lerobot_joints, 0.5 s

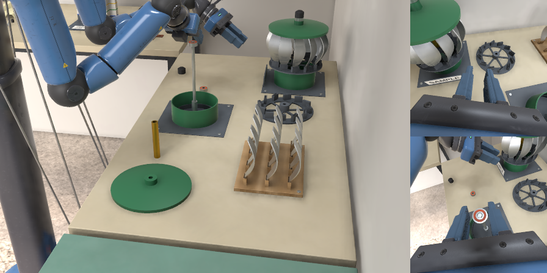R joints -32 3 123 27 -83 151, 425 120 267, 28 71 -64, 93 -37 0, 37. L joints 27 5 102 43 -72 118, 585 309 186, 74 -35 -57, -50 -86 -13, 24. Torso joints 803. Base. Camera 424 -1307 750, 2 87 -50, 100 -3 -1
{"right_j1.pos": -32.1, "right_j2.pos": 2.7, "right_j3.pos": 122.9, "right_j4.pos": 27.2, "right_j5.pos": -82.7, "right_j6.pos": 151.0, "right_grip.pos": 39, "left_j1.pos": 26.8, "left_j2.pos": 4.6, "left_j3.pos": 102.2, "left_j4.pos": 42.9, "left_j5.pos": -71.6, "left_j6.pos": 118.4, "left_grip.pos": 25, "t1.pos": 802.6, "forward.pos": 0.0, "left.pos": 0.0, "turn_left.pos": 0.0}

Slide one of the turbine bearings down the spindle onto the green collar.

{"right_j1.pos": -32.5, "right_j2.pos": 3.0, "right_j3.pos": 123.8, "right_j4.pos": 26.3, "right_j5.pos": -83.4, "right_j6.pos": 152.3, "right_grip.pos": 15, "left_j1.pos": 26.8, "left_j2.pos": 4.5, "left_j3.pos": 102.2, "left_j4.pos": 42.9, "left_j5.pos": -71.5, "left_j6.pos": 118.3, "left_grip.pos": 25, "t1.pos": 802.7, "forward.pos": 0.1, "left.pos": 0.0, "turn_left.pos": 0.0}
